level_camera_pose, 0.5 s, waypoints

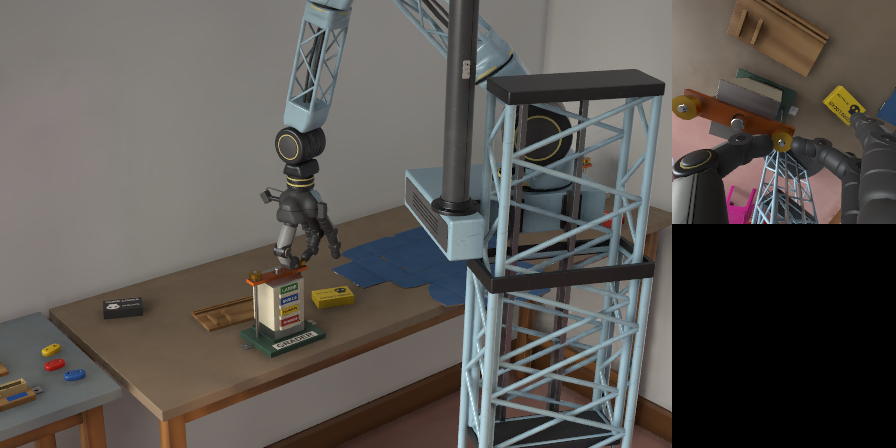R -80 913 2014, -1 100 0, 55 1 83, 20, tips 0 -25 157, 30 95 176, 0 18 160, -30 95 176. Base. Camera 1078, 0 38 93, 100 0 0
R480728754499600500555501583020t500500500i500500500m500500500r500500500 B500500500

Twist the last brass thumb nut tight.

R480729754499600500556500583026t500496500m500503500
